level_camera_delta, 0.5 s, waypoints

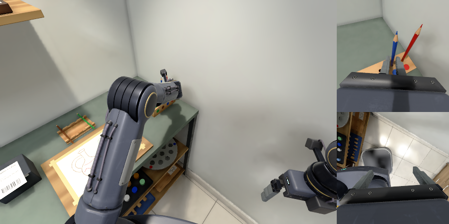R 319 462 127, 0 100 0, 98 0 -20, 110. L -34 537 691, -25 62 75, 95 0 31, 15. Base. Camera 627, 0 71 71, 100 0 0

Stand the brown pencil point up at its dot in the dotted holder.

R500500500500500500500 L511484445497498497500 B500500500
